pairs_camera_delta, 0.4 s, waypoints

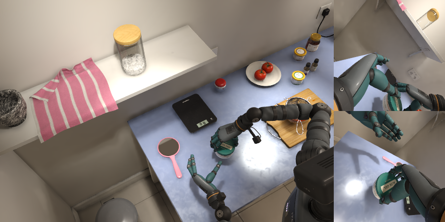R 267 161 1368, 7 59 81, -98 18 -5, 84, tips 15 -1 126, 23 98 126, 4 99 125, -13 95 122, -28 94 107. L 161 206 1246, 26 -79 55, 96 17 -21, 96, tips 15 12 123, 21 -106 124, 4 -106 125, -13 -107 122, -28 -104 102. Camera 1351, -7 -59 -81

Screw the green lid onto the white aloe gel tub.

R: position x=-57 y=-29 z=-68 rotation rx=-0.2 ry=-1.6 rz=-2.5 grip=-15 thumb thumb_x=+1 thumb_y=+52 thumb_z=-6 index index_x=-2 index_y=-29 index_z=+1 middle middle_x=+1 middle_y=-15 middle_z=+0 ring ring_x=+1 ring_y=-7 ring_z=+1 little little_x=+0 little_y=+1 little_z=-1 | L: position x=+3 y=-2 z=+12 rotation rx=-0.1 ry=+0.0 rz=-0.1
